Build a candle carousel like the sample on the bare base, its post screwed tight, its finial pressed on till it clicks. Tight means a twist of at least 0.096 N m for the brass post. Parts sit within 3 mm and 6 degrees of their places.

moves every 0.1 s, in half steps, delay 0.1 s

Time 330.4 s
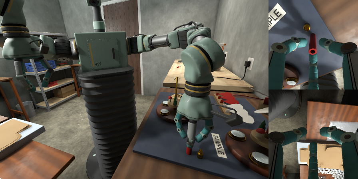C520 R413528348500600500427500431031t500477646i520512647m480512646e344478357 L538570323500600500453500412028t500522647i519489646m481489647e559495389

Lt500495500i496502500m505503500
Lt500495500i496502500
Lt500495500i496502500m505503500
Lt500495500i496502500m505503500
Lt500495500i496503500m505503500
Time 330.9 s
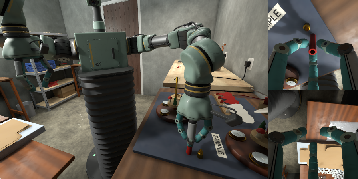C520 R413528348500600500427500431031t500477646i520512647m480512646e344477357 L538570323500600500453500412017t500516647i515491647m486492647e559496389

Lt500495500i496503500m505503500
Lt500498498i497502498m504502497
Lt500495497i492504496m508505495
Li492504495
Li493504496m507503496
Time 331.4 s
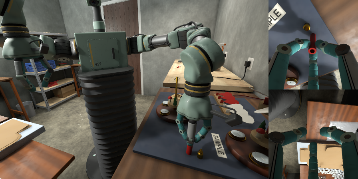C520 R413528348500600500427500431031t500477646i520512647m480512646e344478357 L538570323500600500453500412011t500513647i513493647m489494647e559495389

hold
hold
L499488503
L500478504
L499464503
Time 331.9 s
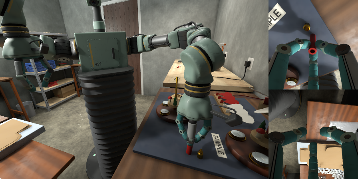C520 R413528348500600500427500431031t500477646i520512647m480512646e344478357 L538570323500600500453500412011t500513646i513493646m489494646e559495389

L501452506
L503438516500502500500
L505424533500504500500
L508410563500508500500
L512398592500514500500
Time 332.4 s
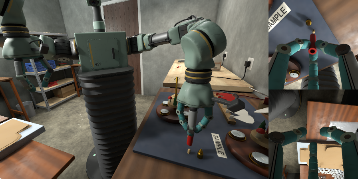C520 R413528348500600500427500431031t500477646i520512647m480512646e344478357 L538560325500600500452500412011t500513646i513493646m489494646e561489391

L514394616501520502500
L516394628501524502500
L518398633501526502500
L518400636502528499500
L518404638502528499500
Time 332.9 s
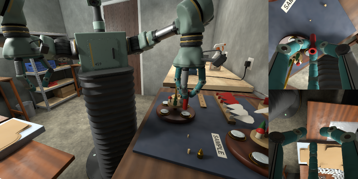C520 R413528348500600500427500431031t500477646i520512647m480512646e344478357 L541539346500600499441499420011t500513646i513493646m489494646e574475410

L516406637503528501500
L517410634503524501500
L515418626503520501500
L513438605
L509458578
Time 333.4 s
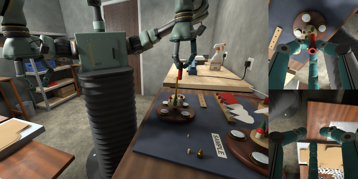C520 R413528348500600500427500431031t500477646i520512647m480512646e344478357 L545520374500600499427500432011t500513646i513493646m489494646e582466434

L505478547
hold
hold
Lm506502497
hold
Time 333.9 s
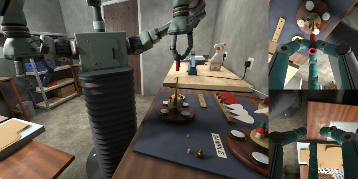C520 R413528348500600500427500431031t500477646i520512647m480512646e344478357 L546515384500600500425500433011t500513646i513493646m489494646e585465442

hold
L499506503497500499500
L498516501t500497498i495502497m504502498
L498524501495502498500
L498526501
L499526503495500498500i495503498
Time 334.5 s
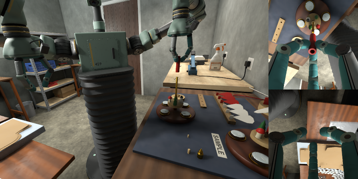C520 R413528348500600500427500431031t500477646i520512647m480512646e344478357 L546518384500600499425500434011t500513646i513492646m489494646e585466442

L497526504
L499522503
L499518503
L499516503
L499516503
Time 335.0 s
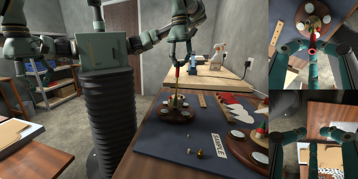C520 R413528348500600500427500431031t500477646i520512647m480512646e344478357 L546523384501600497425499434011t500513646i513492646m489494646e586469442

hold
hold
hold
hold
L499520503
L499544503
